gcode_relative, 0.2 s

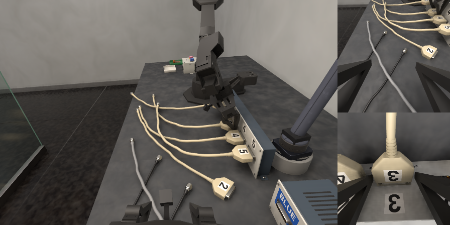R 95 -148 61, -42 8 -90, -18 -98 0, 62. L 356 127 115, -16 -79 -59, -97 24 -6, 66. Camera 372 306 414, -13 -84 -52, -98 20 -8

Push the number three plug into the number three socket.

T1 G91 G1 X4.8 Y-1.3 Z0.1 A0.0 B-0.2 C-0.6 S66.0
T2 G91 G1 X0.1 Y0.0 Z0.0
